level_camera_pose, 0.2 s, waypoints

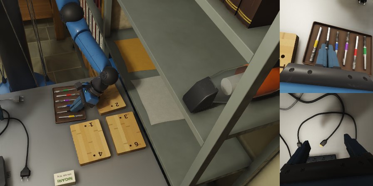R -450 936 615, 0 100 0, 91 0 42, 94. L -155 1013 756, -61 76 -20, -31 0 95, 7. Camera 1035, 9 76 65, 99 -12 0
R387734404500600500591500542094 L461753439439576480469500595007

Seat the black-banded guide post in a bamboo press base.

L461752439441579481472503596000
